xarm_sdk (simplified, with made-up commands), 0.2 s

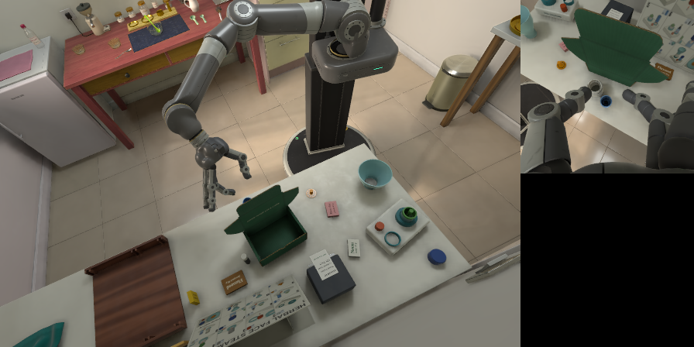R 506 -505 207, 50 43 -75, 64 -76 0, 53, tips 0 -39 176, 30 125 157, 0 37 178, -30 125 157. Base. Camera 974 -385 951, -54 -4 -84, 15 98 -15
arm.set_servo_cartesian([506.4, -504.8, 207.2, -179.7, -41.1, 39.9])
arm.set_gripper_position(296)
arm.move_thumb(0.0, -39.3, 175.5)
arm.move_index(30.3, 125.0, 156.6)
arm.move_middle(0.0, 37.1, 178.0)
arm.move_ring(-30.3, 124.8, 156.9)
base.move(0.0, 0.0, 0.0)

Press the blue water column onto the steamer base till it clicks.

arm.set_servo_cartesian([506.8, -505.1, 154.2, -179.9, -40.7, 39.8])
arm.move_thumb(0.0, -39.0, 175.6)
arm.move_index(30.3, 125.4, 156.9)
arm.move_ring(-30.3, 124.8, 157.1)
